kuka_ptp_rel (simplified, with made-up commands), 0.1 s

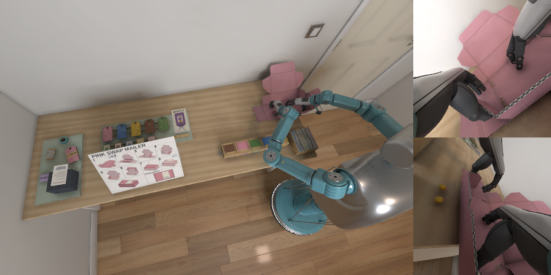R joints 84 16 -76 74 61 -56 9, 631 2 15, 7 -3 -100, 67 74 2, 96, tips 16 -11 122, 21 106 124, 3 106 125. L joints 66 30 -50 94 29 -75 41, 652 164 36, 13 -1 -99, -99 9 -13, 44, tips 14 -17 124, 21 -76 125, 4 -76 125. Torso joints 209. Base. Camera 136 857 1151, 38 -15 -91, -32 -95 2

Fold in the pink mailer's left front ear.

R: GRIP(87.1)
L: PTP_REL {A1 1.49, A2 -2.68, A3 -0.42, A4 -3.08, A5 1.11, A6 -1.73, A7 -0.60}
L: GRIP(42.4)
